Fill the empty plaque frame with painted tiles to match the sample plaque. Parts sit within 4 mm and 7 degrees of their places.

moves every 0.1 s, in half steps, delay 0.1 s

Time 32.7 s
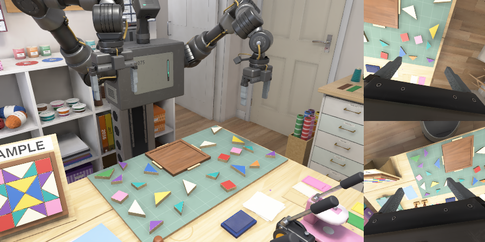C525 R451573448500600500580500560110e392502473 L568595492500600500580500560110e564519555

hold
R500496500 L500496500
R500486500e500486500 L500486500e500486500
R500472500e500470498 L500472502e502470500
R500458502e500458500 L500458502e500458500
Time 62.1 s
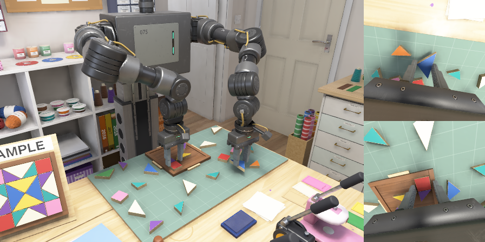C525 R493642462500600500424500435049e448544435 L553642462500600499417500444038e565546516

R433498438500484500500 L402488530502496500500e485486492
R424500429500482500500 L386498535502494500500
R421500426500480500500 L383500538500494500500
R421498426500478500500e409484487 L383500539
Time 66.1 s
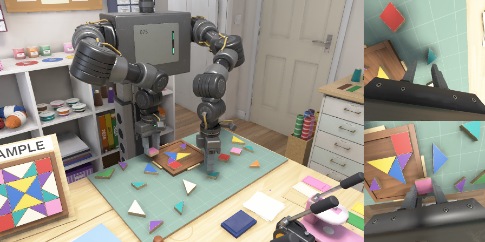C525 R473640480500600500426499433038e441544432 L525642453500600500519500402037e544551507

R512514537 L517510481498482498500
L505506493
R500502500502502500500 L500502498500500500500
hold
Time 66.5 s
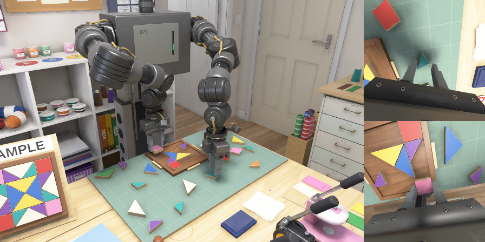C525 R475642486500600500423500436038e452548437 L529644450500600500530500405037e540554506

R500500500500500500500
hold
hold
R500506502 L500510500
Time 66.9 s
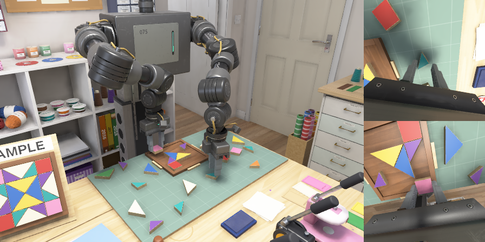C525 R475643486500600500423500436038e452548437 L529644450500600500530500405037e539554506

R500512502 L500520500
R500516500 L498522500
R500514498 L500516500
R500512498 L500508502
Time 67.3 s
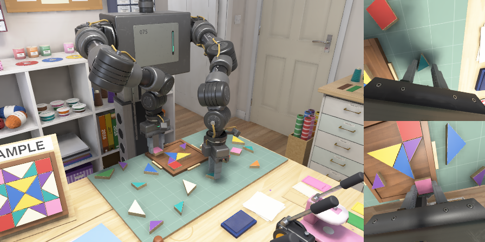C525 R475645486500600500423500436038e452550437 L529648450500600500530500405037e538556506

R500508500500500500510 L500504502500500500485
R500504500500500500504
hold
hold
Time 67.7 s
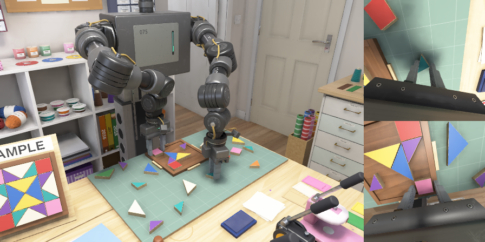C525 R475647486500600500423500436048e451552437 L529648450500600500530500405027e538557506

R500498500 L500496500
R500484500 L500478500500500500494
R500470498500500500507 L499458504
R497474484500502500500 L490456524500508500500e547456504
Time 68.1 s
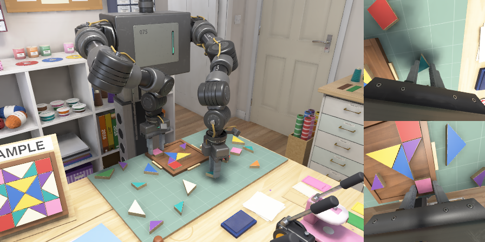C525 R475645486500600500423500436042e451551437 L529645450500600500530500405026e539556506

R494486464500504500500 L476468549500516500500e563456512
R489494443500506500500 L460484577500524500500e570468519
R485498423500506500500 L448494602500532502500e564472520
R484500417500506500500 L443500613502536502500e548480519
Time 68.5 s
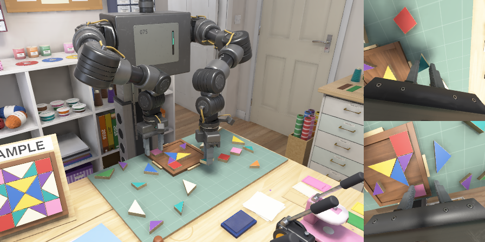C525 R473642477500600500421500439049e443547433 L522640462501600499517499401026e551548509

R485502419500508500500 L445504610502534500500
R487508433500508500500 L455512595502528500500
R492510451 L468514566502522502500
R494512477498502500500 L483514535
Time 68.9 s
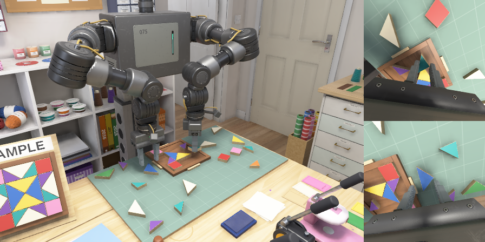C525 R470643461500600500418500443049e428545429 L512641484500600499494499400026e559546512

R499506494
L498502502
hold
hold
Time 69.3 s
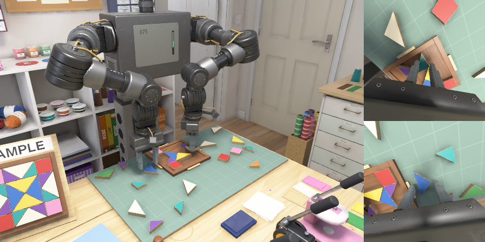C525 R470644459500600500418500443049e426546429 L511642486500600500491500400026e559547512

hold
R500510500 L500508500500502500500
R500520500 L498514500
R500522500e504512501 L498514500
R500516500e504508501 L500510500
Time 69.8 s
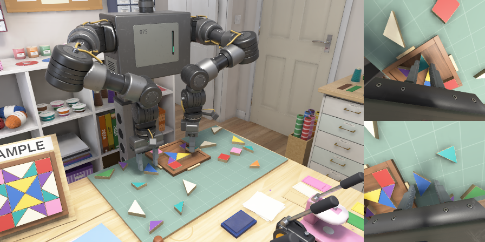C525 R470646459500600500418499443049e426548429 L510644486500600500490500401026e559549512

R500508500e500506500 L500508500
R500504502500500500484e500504500 L498504502500500500510
Re502498500 L498500502500500500504
hold
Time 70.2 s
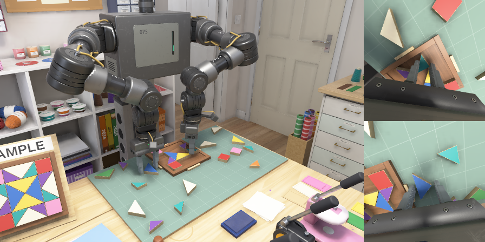C525 R470648459500600500418500443049e427549429 L510645486500600500490500400026e558550512

L500500500
R502496500 L500498500
R500478500500500500494 L500488500
R503458504 L506478501500500500519
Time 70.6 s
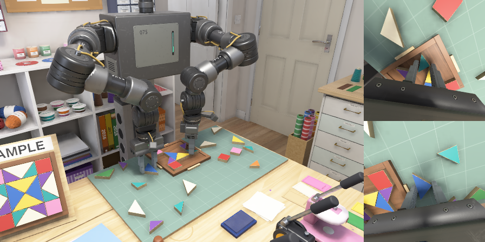C525 R470648459500600500417499444038e427548429 L510645486500600500490500400030e558550512

R519456519500498500500 L529482503500506500500
R539468540500496500500 L560488508500514500500
R565484562500494500500 L600496514500522500500e571478539
R584494579500492500500 L630500517500528500500e588476554
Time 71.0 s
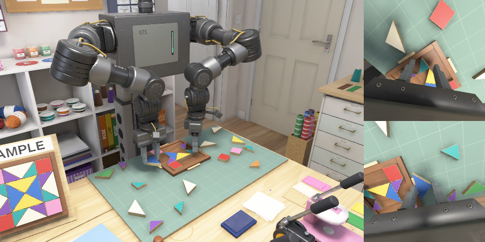C525 R474640463500600500418500442038e432543430 L516642487500600500485500401049e564547515

R592500590500492502500 L643500519500532500500e590476566
R589502587500494500500 L635500518500530500500e579478564
R568508570500494498500 L608506515500524500500
R549514549502496498500 L577512510500518500500
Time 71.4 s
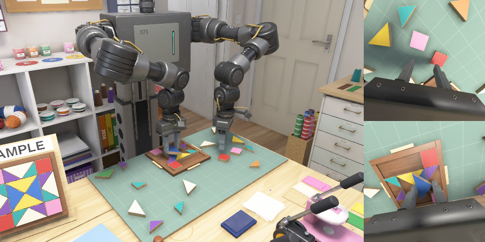C525 R493640481499600499421499438038e458544439 L545642491500600500464500407049e582541528

R524512524 L537510504500510500500
R507506507 L512504500
L500502500500500498500
hold
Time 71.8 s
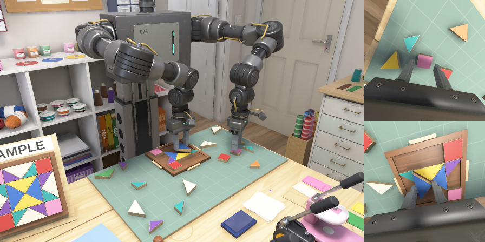C525 R499642488500600500423500437038e466547444 L556644492499600500456500410049e588542533

hold
hold
R500506500500498500500 L500512500
R498512498 L500524500
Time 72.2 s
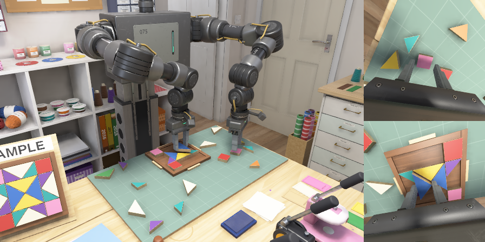C525 R499642488500600500423500437038e466547444 L556644492500600500456500410049e587542533

R500514498 L500522500
R502512498 L500514498
R502506500 L500508500
R502504500500500500510 L498504500500500500484
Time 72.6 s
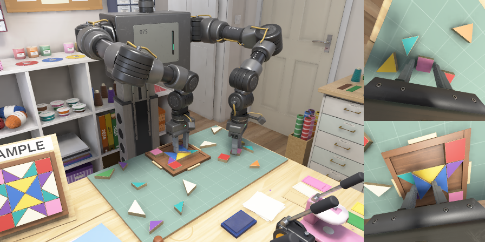C525 R499645487500600500423500436038e466549444 L556648492500600500456500410049e587545533

R502502500500500500504
R500500500 L500500500
hold
R500498500 L500496500
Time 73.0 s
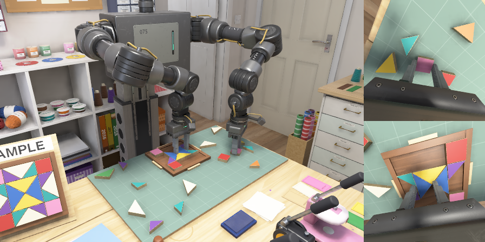C525 R500646487500600500423500436042e466550445 L556649492500600500456500410038e587545532

R500488500 L500478500500500500494
R496478499498500500495 L496460499500502500500
R474480490498502500500 L481456495500506500500
R444488481500506500500 L462464492500512500500
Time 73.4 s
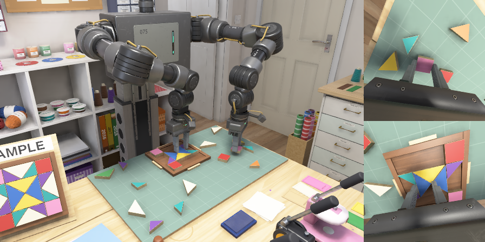C525 R499643487500600500423500436037e466548444 L555644492500600499455500410038e587542533

R412496468502508500500e426492457 L436482482500520500500
R387500456502510500500e403492453 L417494475502526500500
R375500452500510500500 L409500474502528500500
R373500454500510500500 L409500476500528500500e435496450
